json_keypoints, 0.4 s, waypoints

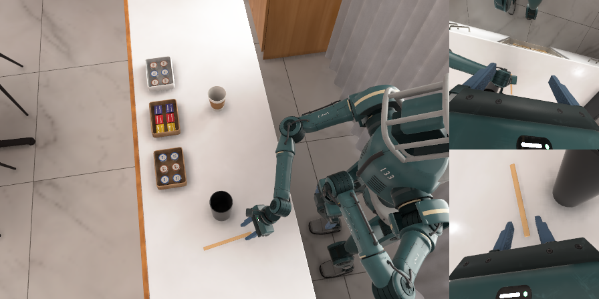R 563 74 924, 58 10 -81, 14 -99 -2, 45. L 331 122 1229, 0 0 -100, 0 100 0, 110. Camera 702 505 2515, -6 -45 -89, -99 16 -1
{"right": {"points": [493.4, 62.6, 1021.6, 558.2, 106.4, 924.9, 567.5, 42.0, 924.0]}, "left": {"points": [330.9, 122.7, 1349.3, 330.8, 187.4, 1229.2, 331.1, 57.4, 1229.5]}}

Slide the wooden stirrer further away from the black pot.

{"right": {"points": [495.6, 64.4, 1005.6, 561.2, 102.7, 908.8, 569.1, 49.1, 908.1]}, "left": {"points": [330.9, 122.6, 1349.2, 330.7, 187.4, 1229.1, 331.0, 57.4, 1229.3]}}
